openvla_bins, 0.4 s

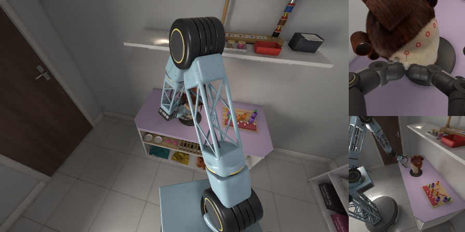R 76 -72 1015, 42 -18 89, 55 83 -9, 4, tips 0 -15 158, 30 95 176, 0 12 160, -30 95 176. Base. Camera 939, 0 -67 -74

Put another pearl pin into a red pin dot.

131 127 131 128 128 128 0 128 128 128 128 128 128 128 128 128 128 128 128 128 128 128
